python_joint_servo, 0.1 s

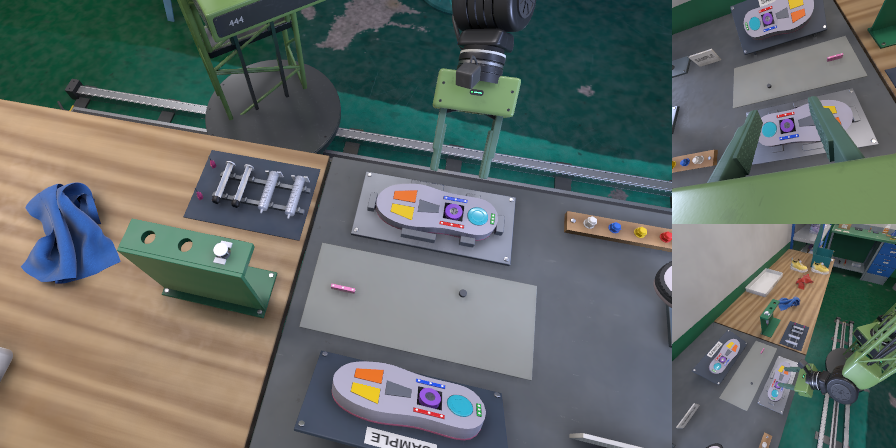R joints -18 34 120 80 -43 148, 842 80 136, 61 -51 -61, -64 -77 -1, 61. Torso joints 570. Base. Camera 1100 -223 723, -41 15 -90, 45 89 -5
arm.servo_j([-0.308, 0.593, 2.099, 1.390, -0.745, 2.579])
arm.gripper.move(0.061)
torso.move(0.570)
base.move(0.000, 0.000, 0.000)

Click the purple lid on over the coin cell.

arm.servo_j([-0.314, 0.585, 2.109, 1.394, -0.748, 2.581])
arm.gripper.move(0.094)
